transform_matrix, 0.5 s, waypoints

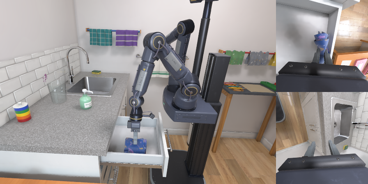R 311 -330 1144, 58 1 -82, 82 1 58, 45. L 362 400 870, -1 28 -96, -2 96 28, 13. Base. Camera 327 1079 1451, 4 -92 -39, -100 -6 3
right matrix: -0.015 0.817 0.577 0.311 1.000 0.013 0.007 -0.330 -0.002 0.577 -0.817 1.144; gripper: 0.045
left matrix: -1.000 -0.023 -0.015 0.362 -0.026 0.961 0.276 0.400 0.008 0.276 -0.961 0.870; gripper: 0.013
base: 0.000 0.000 0.000

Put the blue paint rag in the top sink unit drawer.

right gripper: 0.044
left matrix: -1.000 -0.023 -0.013 0.363 -0.025 0.961 0.277 0.369 0.006 0.277 -0.961 0.816; gripper: 0.009
base: 0.000 0.000 -0.001
